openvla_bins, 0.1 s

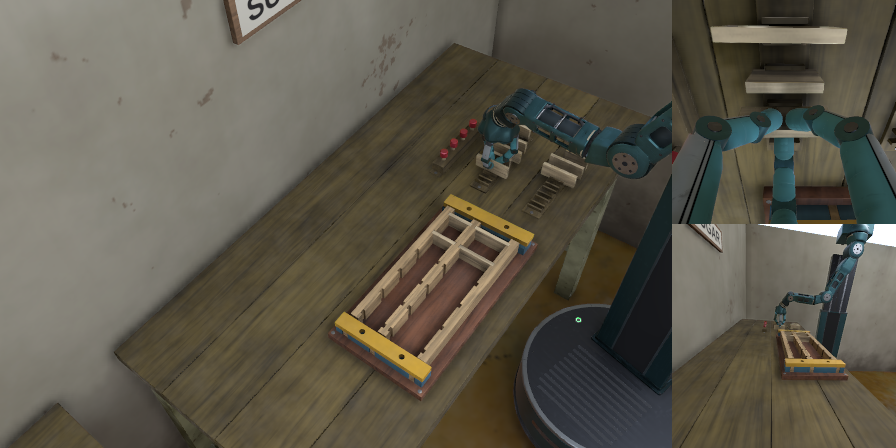R 408 -166 1677, 7 64 77, 35 70 -61, 9, tips 0 -11 151, 10 6 151, -14 8 152. Base. Camera 1260, -7 -64 -77

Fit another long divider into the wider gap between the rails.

127 120 119 128 128 128 0 128 126 129 129 129 129 127 128 129 128 128 128
